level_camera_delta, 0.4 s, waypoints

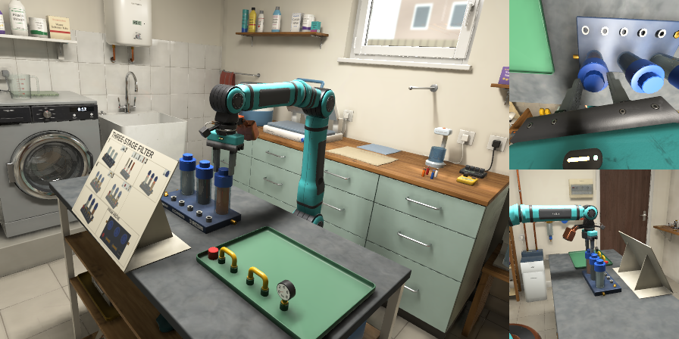R -74 338 1004, 0 100 0, -88 0 48, 46. Base. Camera 1378, 2 31 95, 100 -7 0

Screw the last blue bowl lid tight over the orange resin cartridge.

R500500500500417500500 B500500500
